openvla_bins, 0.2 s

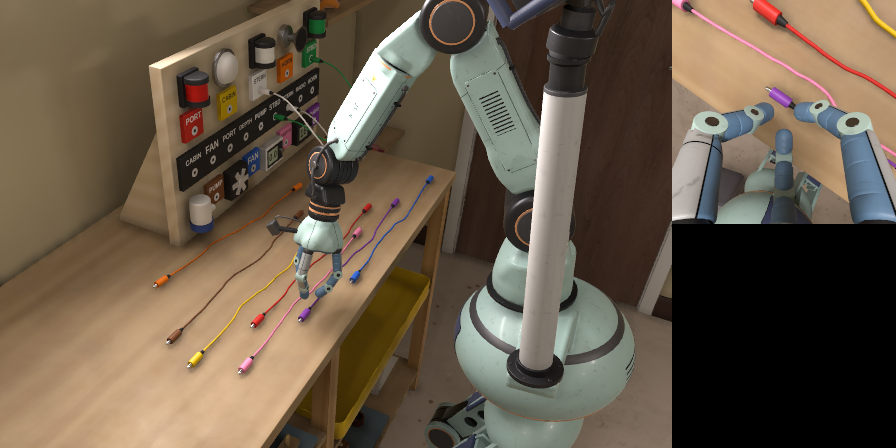R -52 128 1278, -18 94 28, 41 -19 89, 23, tips 0 -19 146, 17 10 147, -17 10 147. Base. Camera 877, 4 -83 -56

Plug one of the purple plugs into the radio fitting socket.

128 130 129 128 128 128 42 128 128 128 128 128 128 128 128 128 128 128 128
